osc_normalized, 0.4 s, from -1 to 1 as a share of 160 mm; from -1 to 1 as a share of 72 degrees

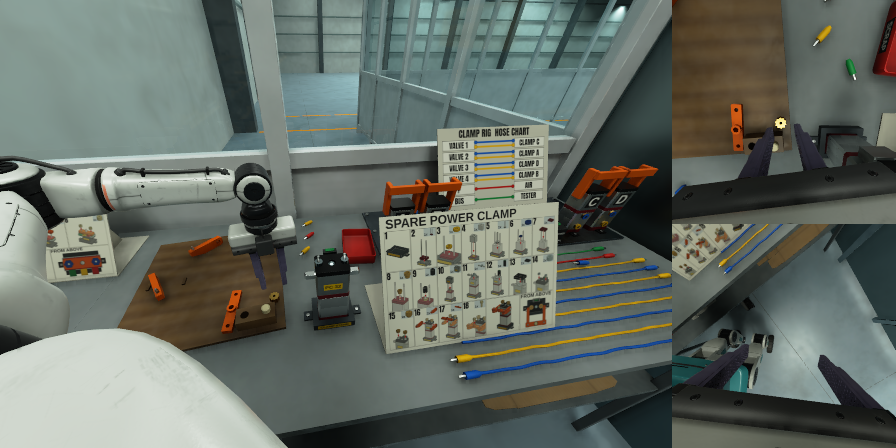R 260 -310 328, 0 0 -100, 0 -100 0, 128. L 364 402 89, -1 0 -100, 80 -60 -1, 38. Base. Head 36 36. Camera 141 52 540, 65 48 -59, 59 -81 0

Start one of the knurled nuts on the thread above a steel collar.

[0.000, 0.000, 0.000, 0.000, 0.000, 0.000, -1.00, -0.026, 0.032, -0.178, 0.001, -0.005, 0.009, 0.41, 0.000, 0.000, 0.000, 0.000, 0.000]
